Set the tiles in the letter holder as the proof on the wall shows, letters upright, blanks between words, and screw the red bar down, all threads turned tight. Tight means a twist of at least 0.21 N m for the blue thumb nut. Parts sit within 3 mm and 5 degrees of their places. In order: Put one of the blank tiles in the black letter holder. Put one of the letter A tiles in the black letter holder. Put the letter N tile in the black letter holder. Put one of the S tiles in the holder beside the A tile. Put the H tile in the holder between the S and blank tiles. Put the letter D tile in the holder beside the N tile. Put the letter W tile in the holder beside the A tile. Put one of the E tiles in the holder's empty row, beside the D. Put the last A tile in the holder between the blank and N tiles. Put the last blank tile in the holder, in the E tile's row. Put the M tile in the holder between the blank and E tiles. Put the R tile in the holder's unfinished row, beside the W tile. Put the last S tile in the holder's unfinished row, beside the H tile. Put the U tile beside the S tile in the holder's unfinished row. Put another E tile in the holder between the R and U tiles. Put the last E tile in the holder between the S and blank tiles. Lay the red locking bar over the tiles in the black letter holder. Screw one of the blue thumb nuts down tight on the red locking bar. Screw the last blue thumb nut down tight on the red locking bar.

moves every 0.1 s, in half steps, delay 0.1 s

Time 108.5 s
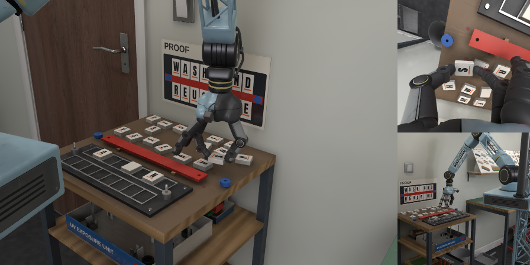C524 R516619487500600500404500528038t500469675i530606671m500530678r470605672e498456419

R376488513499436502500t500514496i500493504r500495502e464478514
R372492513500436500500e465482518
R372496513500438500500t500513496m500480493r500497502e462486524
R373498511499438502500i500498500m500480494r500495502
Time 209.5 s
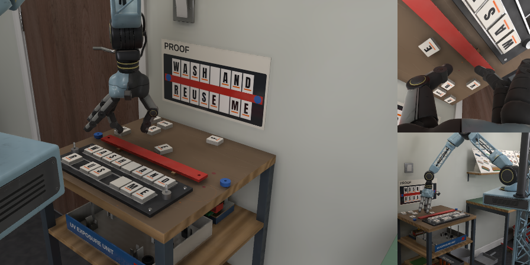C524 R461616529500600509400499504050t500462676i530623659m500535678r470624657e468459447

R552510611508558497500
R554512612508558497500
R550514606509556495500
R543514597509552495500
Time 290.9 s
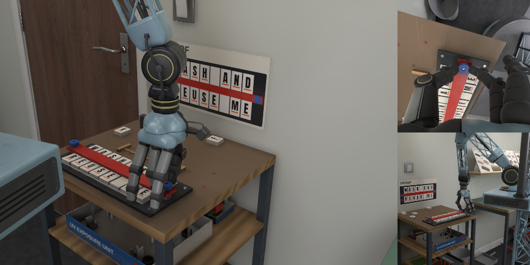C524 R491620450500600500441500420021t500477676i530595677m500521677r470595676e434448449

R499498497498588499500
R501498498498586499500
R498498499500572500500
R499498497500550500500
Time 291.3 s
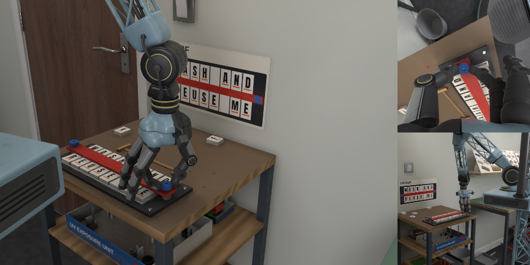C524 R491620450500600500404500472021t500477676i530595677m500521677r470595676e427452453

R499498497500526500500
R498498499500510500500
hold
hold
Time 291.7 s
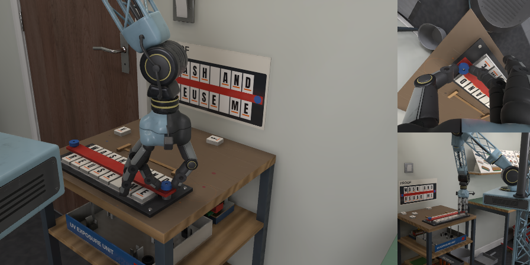C524 R491620450500600500401500490021t500477676i530595677m500521677r470595676e426453454

R499498497500496500500t500508497m500489496
R501496498500492500500t500502499m500497499
R500494500500474500500t500499500m500501500
R500494500500454500500
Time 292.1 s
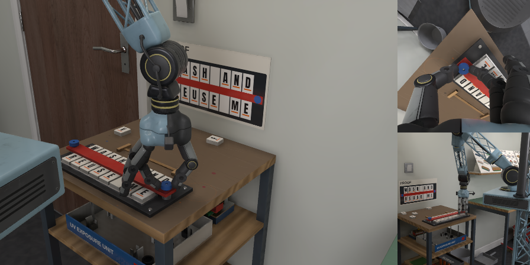C524 R491620450500600500401500485022t500476676i530595677m500522678r470595676e427452453

R501494498500434500500t500499500
R501498498500418500500t500499500m500501500
R500500500500410500500t500496500m500503500
R499500502500408500500t500494500i500511494m500505500r500511494e530484480
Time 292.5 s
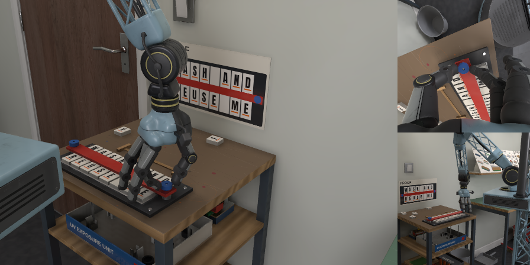C524 R491619450500600500422500438026t500474676i530595677m500523678r470595676e433448448

R500500500500408500500i500517491r500520489
R500500500500406500500t500497500i500520487r500520488
R503498499500404500500i500515489r500514491
R502498501500402500500t500501500i500513490r500511492
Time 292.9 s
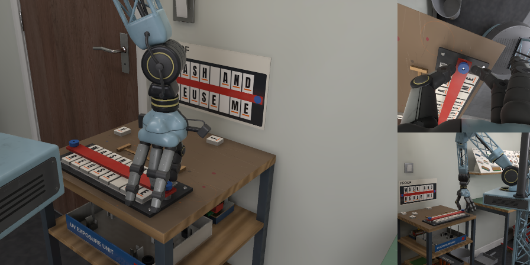C524 R491619450500600500480500402035t500469676i530613666m500528678r470614665e441444443

R499498502500400500500t500501500i500509493r500508494
R498500499500396500500i500505496r500505496
R500500500500392500500r500502498
R500500500500390500500i500501499
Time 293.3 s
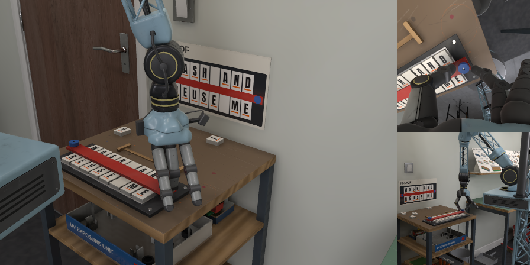C524 R491619450500600500554500416035t500470676i530624658m500528678r470624658e450441437

R500500500500390500500r500501499
R500500500500390500500r500503497
R500498500500390500500
R498500499499388502500
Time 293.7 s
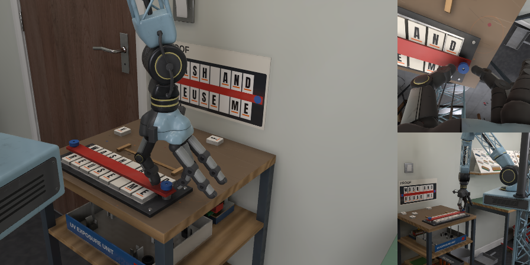C524 R490619450501600500599499483035t500470676i530624657m500528678r470622659e458439430

R500500500499388502500
R500500500500390500500r500504496
R498500499500390500500
R498500499500390500500
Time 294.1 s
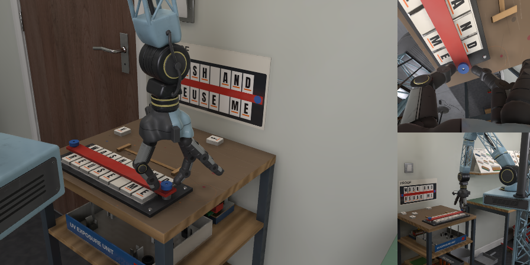C524 R490619450500600500578500562035t500470676i530624657m500528678r470622659e466438425

R500500500500390500500
R500500500498390499500
R500498500498390499500
R500500500499390502500
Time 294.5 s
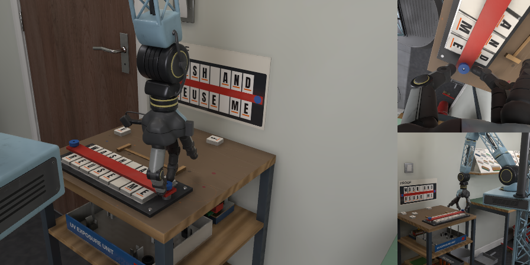C524 R490619450501600500507500600035t500470676i530624657m500528678r470622659e471438421

R501500498499390502500
R501500498500390500500
R499500497500390500500
R501502498500398500500
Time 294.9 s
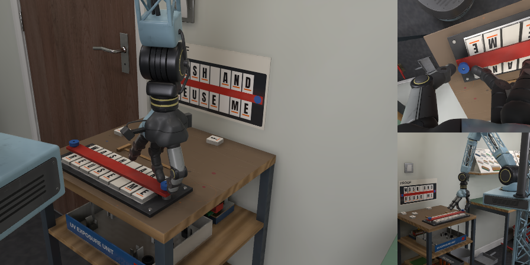C524 R490619450500600500431500572035t500470676i530624657m500528678r470622659e479439415

R503504499500414500500
R500504500498438499500
R500502500500466500500
R499502502500486500500
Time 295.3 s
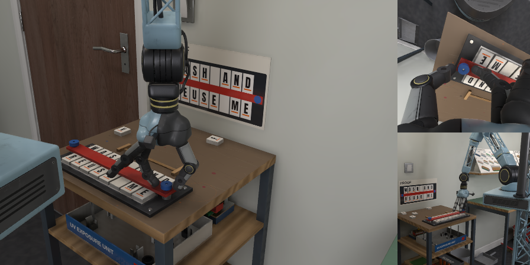C524 R490619450500600500403500523035t500470676i530624657m500528678r470622659e484440412

hold
hold
hold
Rt500501500r500503498
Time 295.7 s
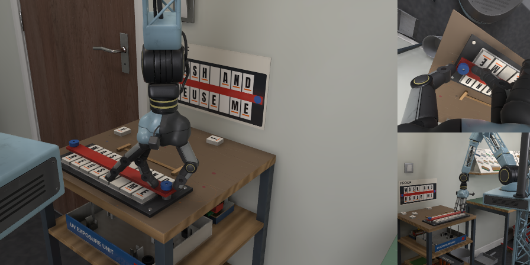C524 R490620450500600500402500519035t500470676i530624657m500528678r470622659e484440412

R500498500t500504500m500497500
Rt500505500m500495500
Rt500505500
R500500500500502500500t500505500m500495500
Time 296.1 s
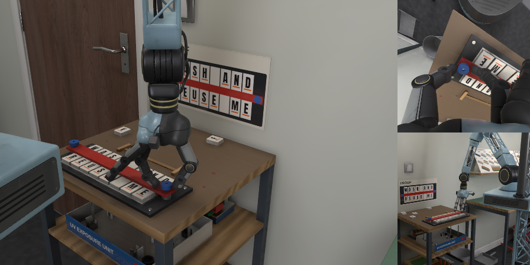C524 R490619450500600500402500520028t500473676i530624657m500525678r470624657e484440412

R500500500500514500500t500500499m500495500
R500500500500532500500t500502500m500499500
R499502502500556500500t500511496i500497503m500486494r500497503
R499500502502576501500t500520492i500493506m500472487r500493506
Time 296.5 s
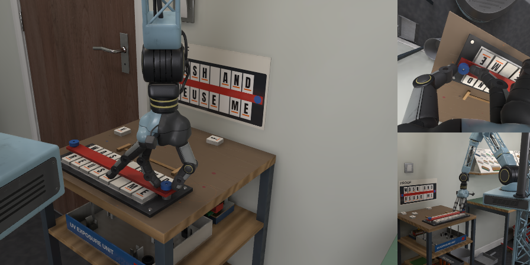C524 R490619450500600500407500536025t500475676i530624657m500523678r470624657e482440414

R500500500502594501500t500526489i500493506m500464482r500493506
R498500499500606500500i500492506r500492506
R498498499500612500500i500492506r500492506
R500498500500614500500i500492506r500492506
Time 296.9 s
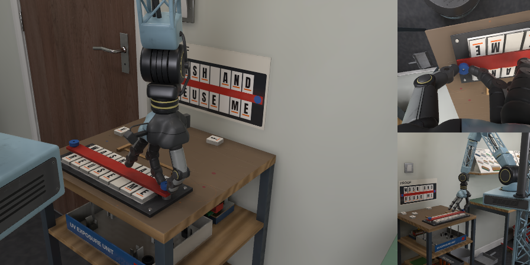C524 R490620450500600500454500589019t500477675i530616664m500520677r470616664e475439419

R500498500500614500500i500492505r500492505
R500498500500614500500i500492505r500492505
R500498500500612500500i500493504r500492505
R500498500500612500500i500493504r500492505
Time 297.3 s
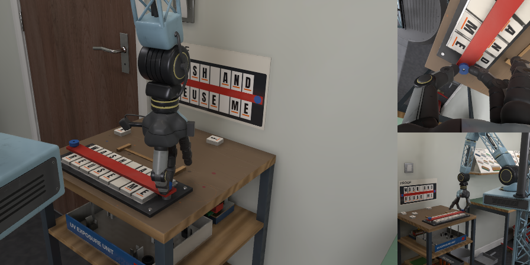C524 R490620450500600500537500593019t500478675i530606671m500520677r470606671e469439424

R500498500501612498500
R500498500501614498500i500495502r500497501
R500498500500614500500
R500498500500612500500i500497501r500499500
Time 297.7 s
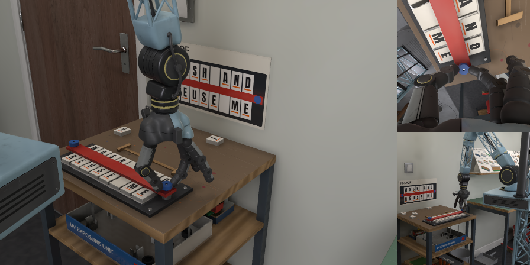C524 R490620450500600500594500534019t500478675i530599675m500520677r470599675e462439429

R501498498500612500500i500496501r500497501
R501498498501614498500r500496502
R501498498501614498500
R501498498500612500500
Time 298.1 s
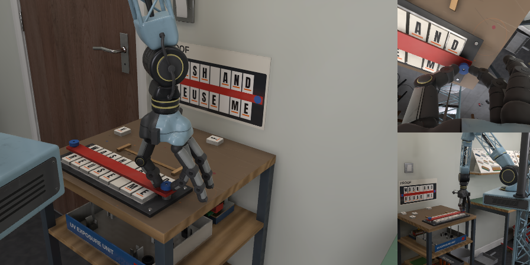C524 R490620450500600500592500461019t500478675i530594676m500520677r470597675e457440433

R501498498500610500500
R501498498500608500500
R501498498500598500500
R501498498500586500500
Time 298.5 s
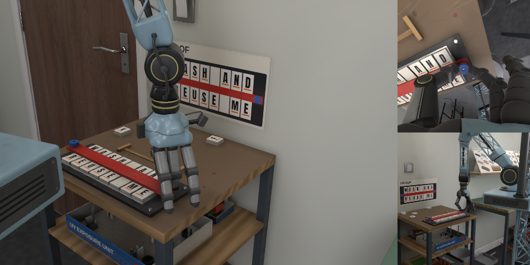C524 R491620450499600500524500403019t500478675i530594676m500520677r470595676e446443441

R501498498498574499500
R501498498498562499500
R501498498500548500500
R501498498500536500500
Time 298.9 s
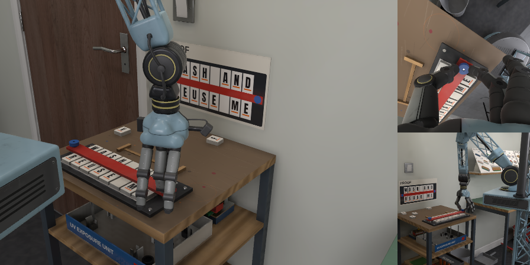C524 R491620450500600500477500403019t500478675i530594676m500520677r470595676e440446445

R500498500500520500500
R498498499
hold
hold
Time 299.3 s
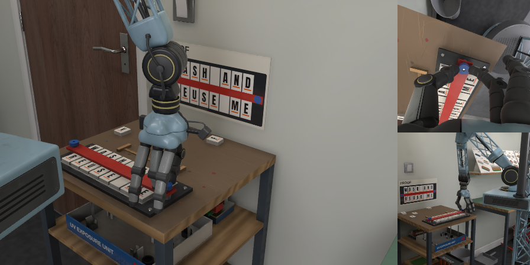C524 R491620450500600500461500408019t500478675i530594676m500520677r470595676e438446446

R498498499498520499500
R498498499498536499500
R498498499500528500500
R499498497500512500500
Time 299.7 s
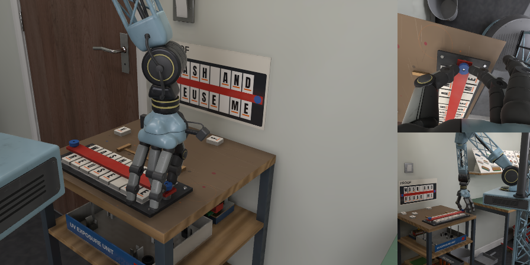C524 R491620450500600500448500414019t500478675i530594676m500520677r470595676e436447447

R501498498
hold
Rt500518493m500473488
Rt500506498m500490497
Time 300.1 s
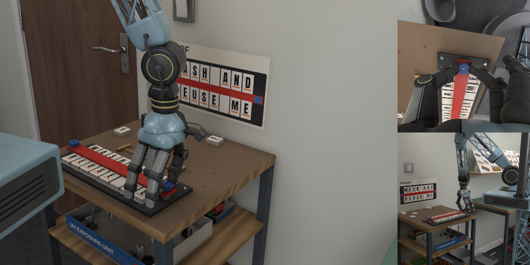C524 R491620450500600500446500416019t500478675i530594676m500520677r470595676e435447448

Rt500499500m500500501
Rm500501500
R500498500
R500498500t500500499m500500499
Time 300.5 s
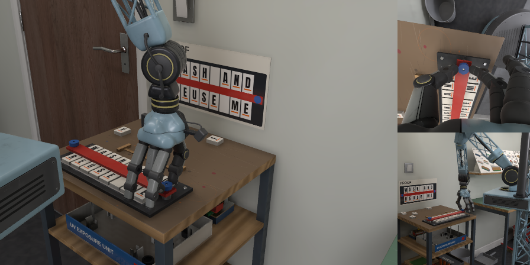C524 R491620450500600500446500416024t500475676i530594676m500522678r470595676e435447448

R500494500t500497499i500504498m500503499r500504498
R501480498t500492500i500512494m500507500r500512493
R498464499t500489500i500516492m500510500r500517491
R489448506t500492501i500519488m500508501r500519488
